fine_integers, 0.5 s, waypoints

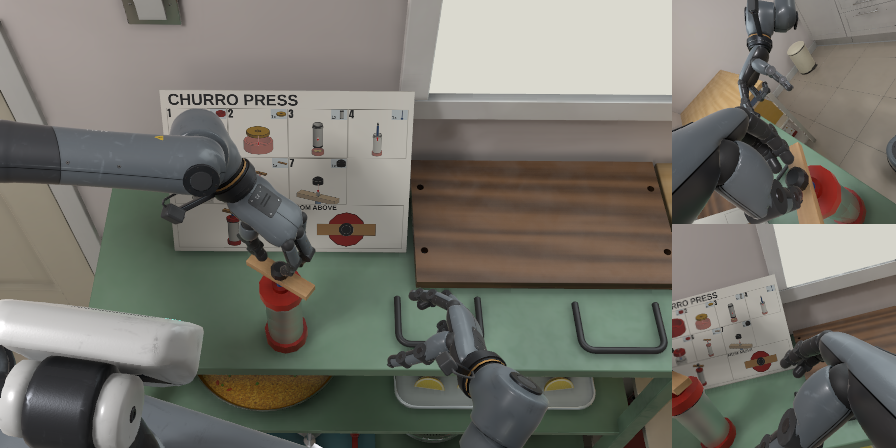R 443 -147 202, 6 76 -65, 100 -9 -1, 88, tips 17 -5 123, 28 99 125, 6 99 125, -13 40 66. L 469 65 250, 0 1 -100, 9 100 1, 25, tips 17 -26 123, 25 -68 124, 6 -68 124, -13 -40 66. Base. Camera -59 -193 1223, 52 16 -84, 31 -95 0
44323,-14713,20171,-17995,-16339,-8174,8796,1669,-542,12338,2837,9906,12466,560,9902,12451,-1312,4031,6625,46883,6467,24992,1424,31373,192,2494,1719,-2638,12294,2541,-6763,12408,560,-6801,12436,-1309,-4002,6623,0,0,0

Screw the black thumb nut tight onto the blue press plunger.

44337,-14719,20190,-18002,-16338,-8174,8816,1634,-561,12309,2842,9904,12468,560,9873,12495,-1337,4051,6547,46593,6245,24808,-10349,29702,42,2520,1724,-2612,12298,2500,-6726,12400,560,-6809,12433,-1329,-4015,6591,0,1,-4
